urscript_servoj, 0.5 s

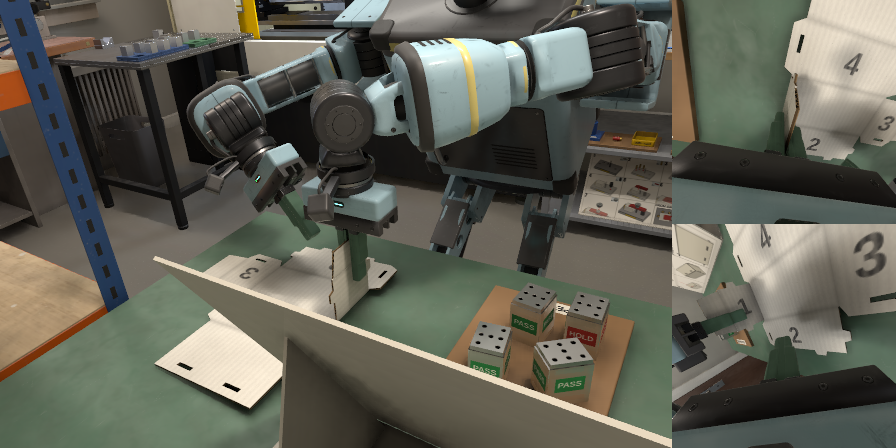R joints 105 41 -67 99 99 -62 59, 569 -82 66, 12 70 -71, -11 -70 -71, 0. L joints 137 5 -108 59 -70 83 -129, 624 33 62, 0 0 -100, 0 -100 0, 2. Torso joints 298. Base. Camera 1111 377 445, -71 -53 -47, -56 82 -9
servoj([1.8344, 0.7222, -1.1733, 1.7210, 1.7266, -1.0772, 1.0268]) # right
rq_move(255) # right
servoj([2.3892, 0.0899, -1.8813, 1.0366, -1.2252, 1.4440, -2.2501]) # left
rq_move(250) # left
set_torso([0.298])
set_base([0.000, 0.000, 0.0000])

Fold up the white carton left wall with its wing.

servoj([1.8057, 0.7108, -1.1717, 1.7815, 1.6613, -1.0312, 0.8504]) # right
rq_move(252) # right
rq_move(255) # left
